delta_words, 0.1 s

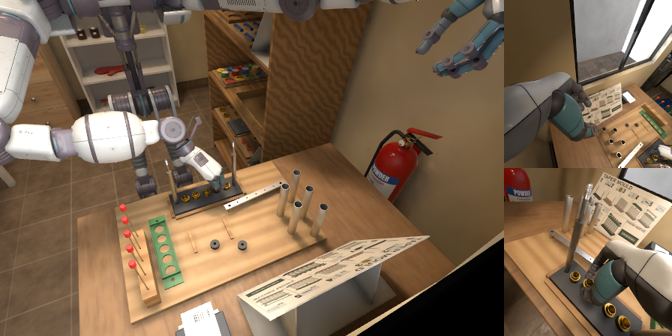R -102 734 648, 14 98 15, 73 0 -68, 10, tips 22 36 153, 24 77 155, 9 55 79. L 370 210 537, -53 85 4, -21 -18 96, 42, tips 22 -27 153, 30 -89 155, 6 -89 154. Base. Camera 807, 3 71 71, 100 -4 0

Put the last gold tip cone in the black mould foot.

R right 1 down 9 tipaway 0 close 10t502513497i502488496m500500500 L right 0 open 1t500500500i500501500m500499501 B500500500
